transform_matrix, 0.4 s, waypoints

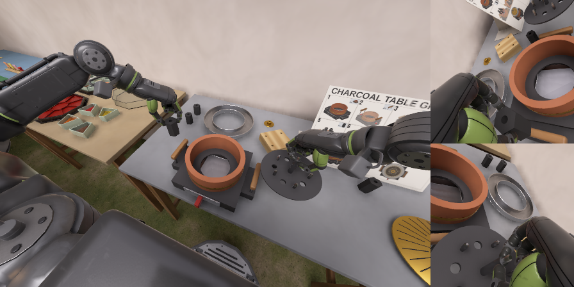R 396 -90 178, 2 4 -100, 66 75 5, 2, tips 19 34 107, 18 56 109, 7 45 63, -10 42 56, -22 42 51. L 376 306 217, 4 -4 -100, -62 78 -6, 18, tips 15 -24 124, 16 -69 125, 6 -45 63, -10 -43 56, -22 -42 51. Base. Head 23 48. Camera 95 31 515, 62 26 -75, 39 -92 0
right matrix: -0.755 0.656 0.021 0.396 0.656 0.754 0.045 -0.090 0.013 0.047 -0.999 0.178; gripper: 0.002; thumb: 0.019 0.034 0.107; index: 0.018 0.056 0.109; middle: 0.007 0.045 0.063; ring: -0.010 0.042 0.056; little: -0.022 0.042 0.051
left matrix: -0.783 -0.621 0.042 0.376 -0.622 0.782 -0.043 0.306 -0.006 -0.060 -0.998 0.217; gripper: 0.018; thumb: 0.015 -0.024 0.124; index: 0.016 -0.069 0.125; middle: 0.006 -0.045 0.063; ring: -0.010 -0.043 0.056; little: -0.022 -0.042 0.051
base: 0.000 0.000 0.000
head: 0.397 0.839

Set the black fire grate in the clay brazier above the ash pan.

right matrix: -0.864 0.504 -0.001 0.387 0.503 0.862 0.059 0.054 0.031 0.051 -0.998 0.200; gripper: 0.000; thumb: 0.020 0.055 0.092; index: 0.024 0.032 0.088; ring: -0.010 0.043 0.056; little: -0.021 0.042 0.051
left matrix: -0.783 -0.621 0.042 0.376 -0.622 0.782 -0.044 0.307 -0.006 -0.061 -0.998 0.217; gripper: 0.003; thumb: 0.016 -0.034 0.122; index: 0.017 -0.059 0.123; little: -0.021 -0.042 0.051
head: 0.395 0.839
